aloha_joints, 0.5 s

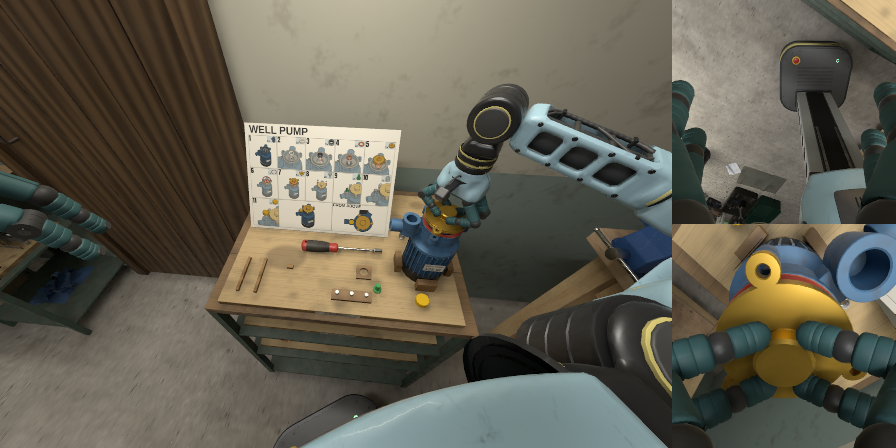R joints 101 96 -90 125 95 -99 12, 348 -389 1016, 0 0 -100, 95 30 0, 12, tips 19 -14 108, 19 14 108, -19 13 108, -19 -13 108. L joints 152 50 -116 110 -47 100 -35, 362 195 1205, 0 0 -100, 0 -100 0, 112, tips 19 66 131, 19 -66 131, -19 -66 131, -19 66 131. Torso joints 698. Base. Head -24 49. Camera 124 -33 1396, 60 -27 -75, -41 -91 0
[2.650, 0.864, -2.025, 1.922, -0.817, 1.745, -0.604, 1.00, 0.019, 0.066, 0.131, 0.019, -0.066, 0.131, -0.019, -0.066, 0.131, -0.019, 0.066, 0.131, 1.757, 1.671, -1.575, 2.180, 1.661, -1.728, 0.208, 0.11, 0.019, -0.014, 0.108, 0.019, 0.014, 0.108, -0.019, 0.013, 0.108, -0.019, -0.013, 0.108, 0.698, 0.000, 0.000, 0.000, -0.421, 0.850]

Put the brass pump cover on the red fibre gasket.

[2.650, 0.865, -2.026, 1.923, -0.817, 1.745, -0.604, 1.00, 0.019, 0.066, 0.131, 0.019, -0.066, 0.131, -0.019, -0.066, 0.131, -0.019, 0.066, 0.131, 1.731, 1.678, -1.594, 2.188, 1.637, -1.690, 0.193, 0.00, 0.019, -0.005, 0.101, 0.019, 0.000, 0.097, -0.019, 0.001, 0.098, -0.019, 0.000, 0.099, 0.698, 0.000, 0.000, 0.000, -0.421, 0.850]
